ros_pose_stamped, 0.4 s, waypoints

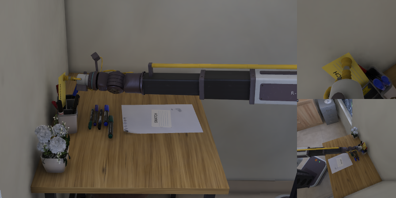R 577 -836 175, 59 -81 0, -71 -52 -48, 0. Camera 1293 208 786, -66 -58 -49, -68 73 5
pose: {position: {x: 0.5766, y: -0.8358, z: 0.1747}, orientation: {x: 0.531, y: -0.467, z: 0.691, w: 0.152}}
gripper: {position: 0.0000}

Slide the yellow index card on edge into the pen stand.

pose: {position: {x: 0.5896, y: -0.8270, z: 0.1400}, orientation: {x: 0.564, y: -0.426, z: 0.678, w: 0.202}}
